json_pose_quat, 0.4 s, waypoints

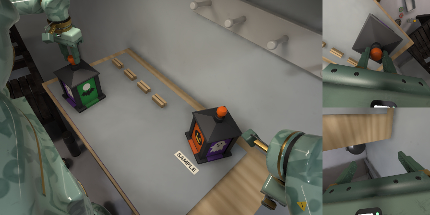R 506 -343 244, 43 -10 -90, 89 19 41, 110. L 345 390 216, 0 0 -100, -46 89 0, 33. Base. Camera 162 -286 695, 46 47 -76, 76 -65 6
{"right": {"position": [0.506, -0.343, 0.244], "rotation": [0.201, 0.627, 0.746, 0.104], "gripper": 0.110}, "left": {"position": [0.345, 0.390, 0.216], "rotation": [0.001, -0.236, 0.972, 0.000], "gripper": 0.033}, "base": [0.000, 0.000, 0.000]}

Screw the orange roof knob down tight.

{"left": {"position": [0.345, 0.391, 0.216], "rotation": [0.001, -0.472, 0.882, 0.000], "gripper": 0.041}}
